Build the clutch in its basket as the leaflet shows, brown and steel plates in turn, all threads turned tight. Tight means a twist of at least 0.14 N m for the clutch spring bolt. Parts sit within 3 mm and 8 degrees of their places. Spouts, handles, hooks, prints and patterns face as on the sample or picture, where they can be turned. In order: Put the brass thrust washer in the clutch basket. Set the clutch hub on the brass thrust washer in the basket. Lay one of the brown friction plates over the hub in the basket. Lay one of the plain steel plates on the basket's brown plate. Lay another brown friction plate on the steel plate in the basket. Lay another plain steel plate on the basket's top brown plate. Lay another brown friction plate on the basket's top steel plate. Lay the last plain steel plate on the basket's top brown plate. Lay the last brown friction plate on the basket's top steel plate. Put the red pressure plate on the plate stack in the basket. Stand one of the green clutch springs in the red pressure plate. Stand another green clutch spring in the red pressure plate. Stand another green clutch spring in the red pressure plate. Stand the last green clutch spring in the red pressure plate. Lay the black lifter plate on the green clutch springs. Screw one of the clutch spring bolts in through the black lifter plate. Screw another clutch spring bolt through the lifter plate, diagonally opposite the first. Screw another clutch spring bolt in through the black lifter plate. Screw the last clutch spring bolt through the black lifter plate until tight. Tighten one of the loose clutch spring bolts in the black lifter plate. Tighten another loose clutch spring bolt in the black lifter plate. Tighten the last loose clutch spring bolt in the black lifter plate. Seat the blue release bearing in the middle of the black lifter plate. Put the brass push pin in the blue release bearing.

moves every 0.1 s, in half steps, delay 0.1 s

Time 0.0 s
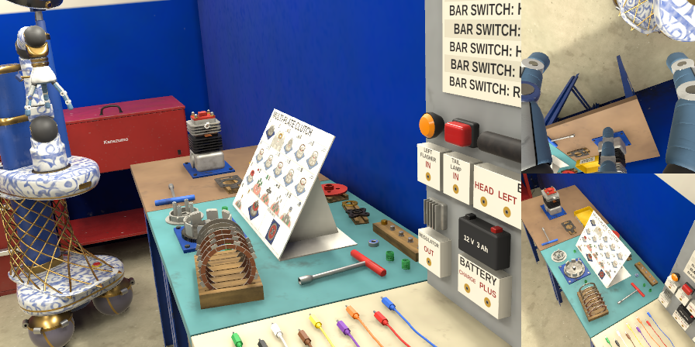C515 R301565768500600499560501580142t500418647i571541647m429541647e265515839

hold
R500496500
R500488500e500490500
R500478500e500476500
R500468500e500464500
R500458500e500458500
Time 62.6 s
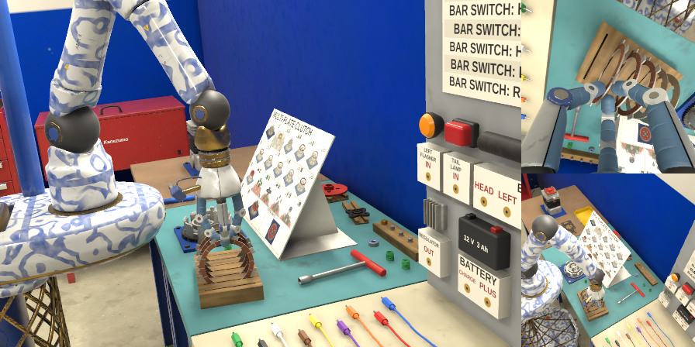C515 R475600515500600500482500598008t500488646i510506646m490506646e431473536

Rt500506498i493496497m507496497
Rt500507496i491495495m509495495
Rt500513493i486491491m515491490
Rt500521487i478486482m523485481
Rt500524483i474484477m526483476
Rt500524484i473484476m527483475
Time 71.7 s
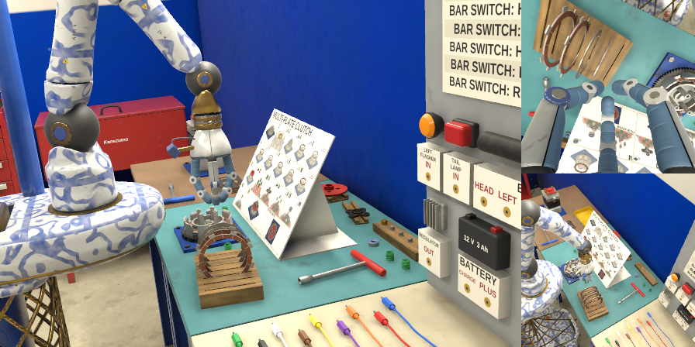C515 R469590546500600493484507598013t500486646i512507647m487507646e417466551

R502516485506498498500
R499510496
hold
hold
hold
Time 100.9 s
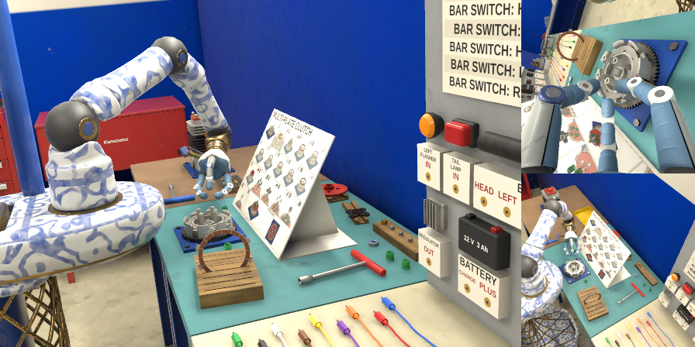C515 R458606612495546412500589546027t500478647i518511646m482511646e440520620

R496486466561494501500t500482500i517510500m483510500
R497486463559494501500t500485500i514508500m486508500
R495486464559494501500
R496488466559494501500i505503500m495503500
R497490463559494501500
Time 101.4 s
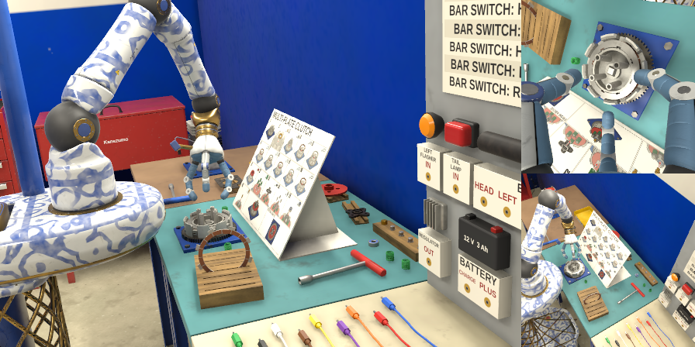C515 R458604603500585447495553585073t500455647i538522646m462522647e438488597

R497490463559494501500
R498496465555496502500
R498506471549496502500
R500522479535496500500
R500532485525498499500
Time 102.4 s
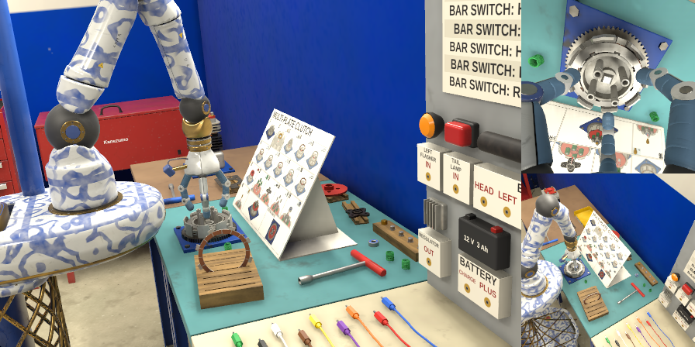C515 R457611595500600500489500599075t500454647i540523646m460523647e436474570

hold
R499502498498496501500
R499506498498490499500
R499510498495482497500
R499514498493476498500
R499516498493472498500
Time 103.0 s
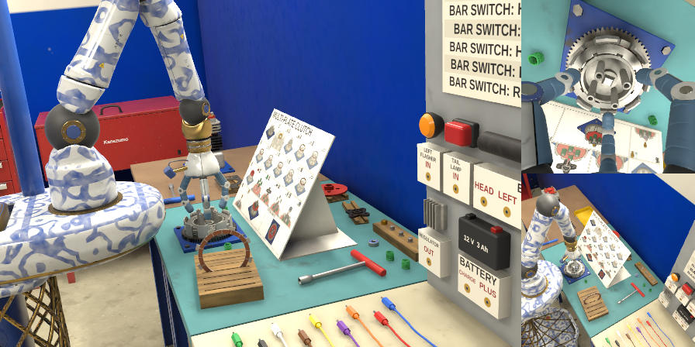C515 R457612595501600498482502598075t500454647i540523646m460523647e436475572

R501516496493472498500
R501514498495480497500
R500512500
hold
R498506501498498501500
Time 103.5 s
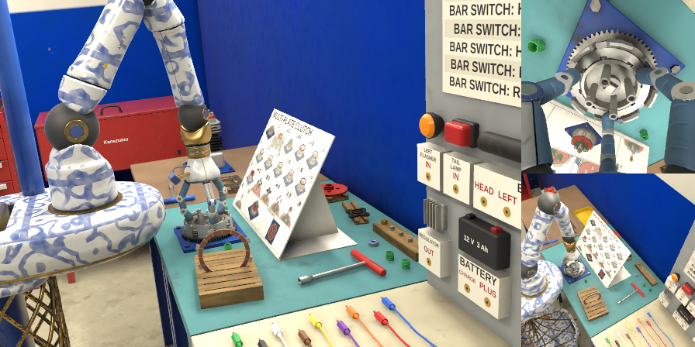C515 R457616594504600494464507593075t500454647i540522646m460522646e438477577

hold
R499504502498498501500
R497504505500498500500i501501501m500502501
R497504505500496500500i501502501m500503501
hold
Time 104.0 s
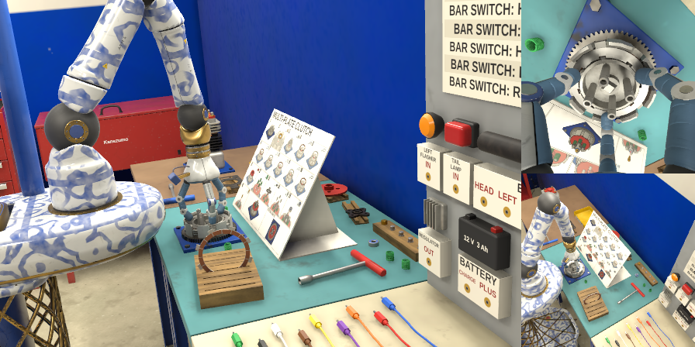C515 R457616595504600494462507592074t500454647i539521646m460521646e437477577

Rm500504501
Ri502503502
hold
Rm499503501
R499502502i502503501
R500498500m499504501
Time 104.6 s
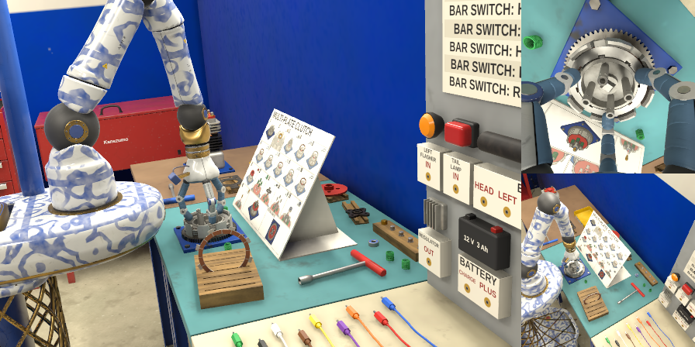C515 R457616595504600494461507592074t500454647i539522647m461522647e437477577

R501498498i502504500
R503498495i501501500m499500500
R503504495i501500499m500498499
R501508496i500498499
R499508498m500498499
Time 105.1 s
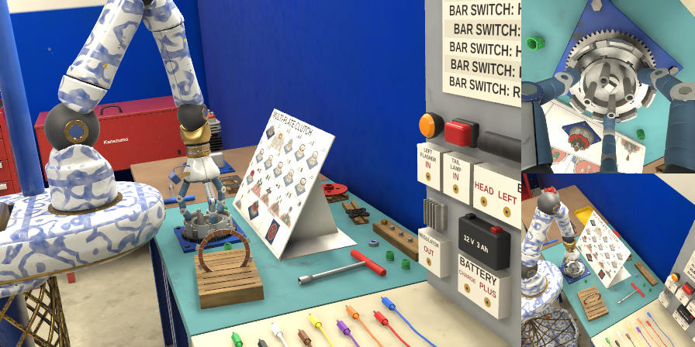C515 R457616594504600494461507592077t500454647i541525647m460525647e438477576

R500502500m500499500
R499500502
R499500504
R497500505
R497500505500498500500
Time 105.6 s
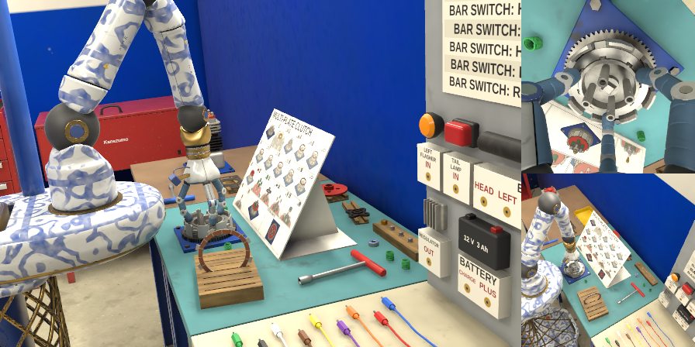C515 R457617595504600494461507592075t500454647i540522646m460523647e438478577

R499500502500494500500
R501502502500492500500
R500502500500494500500i501502501
Ri502502501
R498500501498508499500m500501500
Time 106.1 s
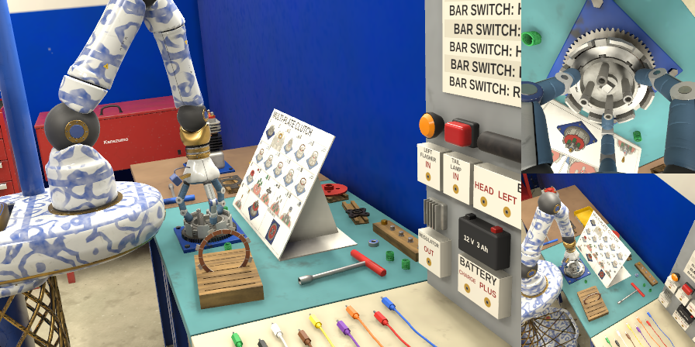C515 R457617595504600494457507590074t500454647i538522646m460522647e438478577

R500500500498518499500
R500502500500514500500i503503500m500501500
hold
R500502500500498500500i503504500
R498500501499492498500i503504500
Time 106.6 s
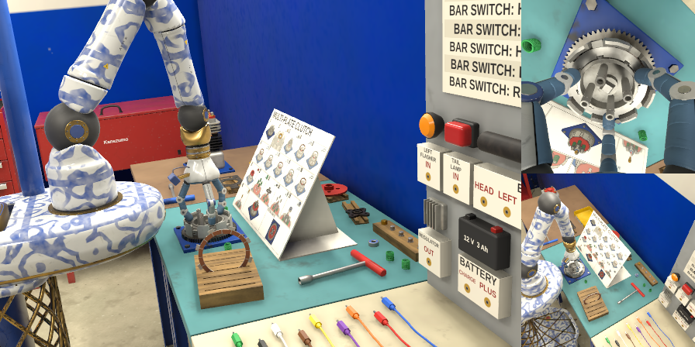C515 R457617595503600493464507593074t500454647i539522647m461524646e438478578

Rm499500500
Ri504504500
R500502500i505504501
hold
R500500500i506504501
R500492500
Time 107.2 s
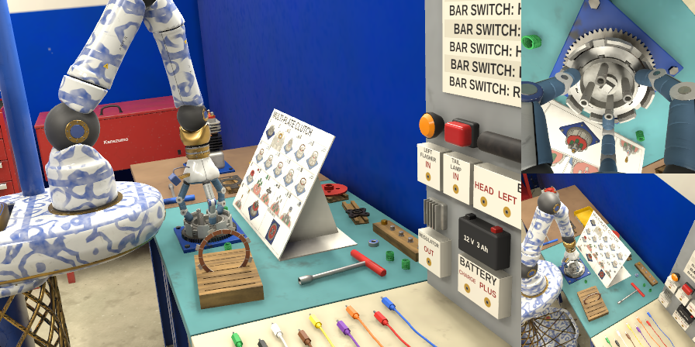C515 R457617595504600493461508592074t500454647i538523647m461523646e438478578

R500480500
R498460501i505503500
R500444500500500500500i501500500
R502438491i498498499
R506440479501502502500i496497499
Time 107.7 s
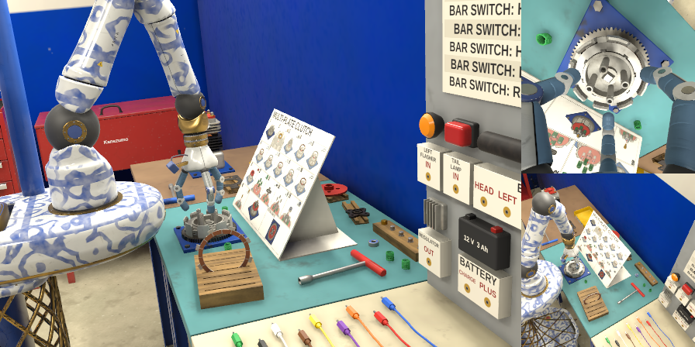C515 R457607595504600493461508592079t500454647i543526647m460523646e433473572

R511448459501504502500
R515458439502506501500t500503500m502498500
R520470419502508501500t500509500i495496500m507496500
R524476405502510501500t500512500i490494500m510494500
R524478399502510501500t500512500i490494500m510494500
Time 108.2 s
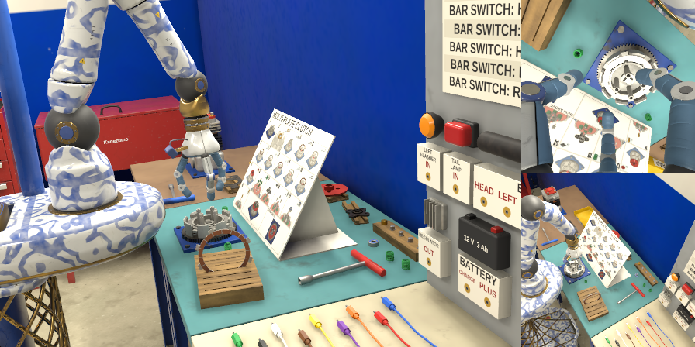C515 R460596580503600495465506594068t500460647i538522646m464521646e421467560

R523478397502510501500t500513500i490494500m510494500
R525478396501510502500t500513500i490494500m510494500
R525480396501510502500t500513500i490494500m510494500
R526480398501510502500t500512500i490494500m510494500
R524480399502510499500t500506500i490494500m510494500
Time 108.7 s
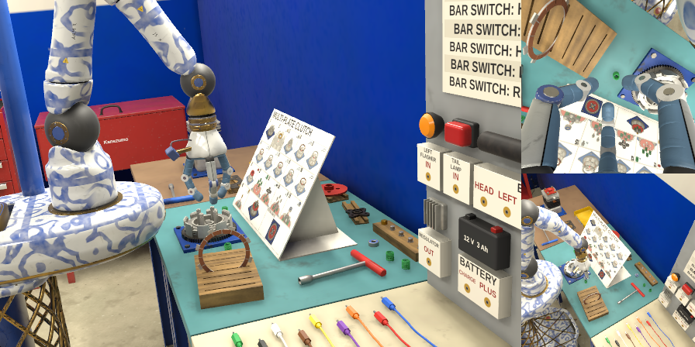C515 R466591553501600498474502597032t500480647i523513647m478512647e415465552

R523482403502508499500t500504500i491495500m505497500
R521488408500508500500i495498500m505498500
R517504426500508500500t500502499i498499499m502499499
R513516446t500500499i499499500m502499500
R508520471498502501500i499499500
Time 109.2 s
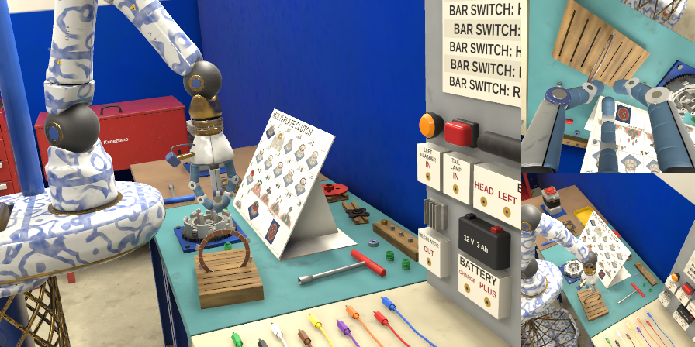C515 R471589531500600500482500598014t500486646i514508646m487508646e417466545

R502518487t500499500
R501512498
R500504500500500500500
hold
hold
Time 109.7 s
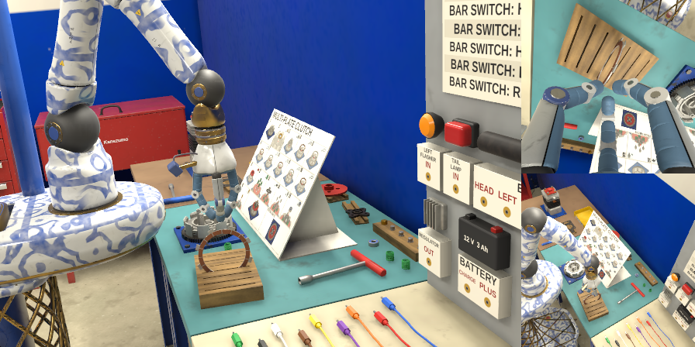C515 R472592528500600500482500598014t500485646i513507646m487508647e422468542

R501506502
R501514502
R501524502
R500530500
R500530500
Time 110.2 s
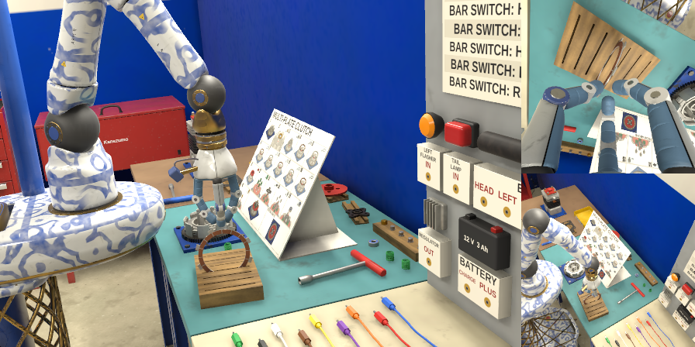C515 R472595529500600500482500598014t500485646i513507646m487508647e424468541

R500526500t500502500i498499500m502498500
R500518500t500502499i497498498m504498498
R500510500t500508496i489494494m512493493
R500504500t500501500i499500499m502499499
Rt500505498i493496497m507496497
